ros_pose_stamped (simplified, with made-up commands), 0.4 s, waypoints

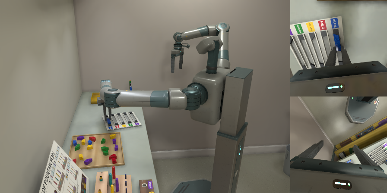R 469 -359 304, 0 0 -100, 0 100 0, 128. L 704 232 36, 0 0 -100, 62 79 0, 20. Base. Camera -452 1459 886, 52 -77 -38, -83 -56 0
right_pose: {position: {x: 0.4695, y: -0.3592, z: 0.3037}, orientation: {x: 0.000, y: -1.000, z: -0.001, w: 0.001}}
right_gripper: {position: 0.1280}
left_pose: {position: {x: 0.7041, y: 0.2324, z: 0.0360}, orientation: {x: -0.326, y: -0.945, z: 0.001, w: 0.001}}
left_gripper: {position: 0.0200}
base: {forward: 0.0000, left: 0.0000, turn_left: 0.000}

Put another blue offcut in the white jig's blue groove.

right_pose: {position: {x: 0.4695, y: -0.3594, z: 0.3036}, orientation: {x: 0.000, y: -1.000, z: -0.001, w: 0.001}}
left_pose: {position: {x: 0.7044, y: 0.2325, z: 0.0385}, orientation: {x: -0.326, y: -0.945, z: 0.001, w: -0.001}}
left_gripper: {position: 0.0360}
base: {forward: 0.0002, left: -0.0002, turn_left: -0.001}
